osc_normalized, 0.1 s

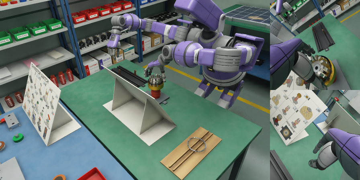R 436 -437 202, 0 0 -100, 91 42 0, 11, tips 15 29 124, 15 66 126, 7 44 74, -10 40 66. L 373 -138 149, 0 0 -100, -13 99 0, 96, tips 15 9 124, 21 -102 125, 4 -103 126, -13 -104 122. Base. Camera 1094 594 794, -49 -65 -58, -76 64 -7

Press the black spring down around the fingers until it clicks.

[0.000, 0.000, 0.000, 0.000, 0.000, 0.000, 0.78, 0.000, 0.000, 0.000, 0.000, 0.000, 0.000, 0.000, 0.000, 0.000, 0.000, 0.000, 0.000, 0.001, -0.003, -0.002, 0.000, 0.000, 0.000, -1.00, 0.000, 0.000, 0.000, 0.000, 0.000, 0.000, 0.000, 0.000, 0.000, 0.000, 0.000, 0.000, 0.000, 0.000, 0.000]
